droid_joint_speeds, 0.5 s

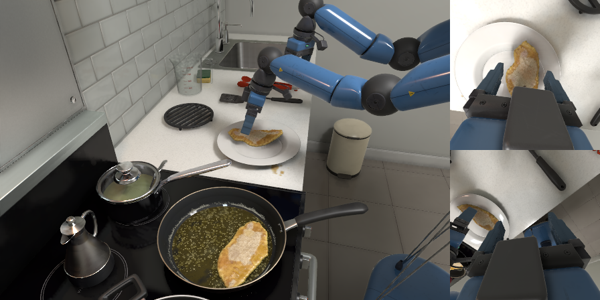R joints -12 51 69 0 -111 27, 696 -81 168, 14 3 -99, -25 -96 -6, 94. L joints -9 50 50 -8 -85 30, 752 141 63, 26 9 -96, 37 -93 1, 87. Torso joints 718. Camera 319 929 585, 45 -68 -58, -84 -54 -2

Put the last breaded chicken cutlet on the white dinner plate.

[0.00, 0.00, 0.00, 0.00, 0.00, 0.00, 0.00, 0.22, -0.45, 1.11, 0.05, -0.58, 0.26, 0.00, 0.000]
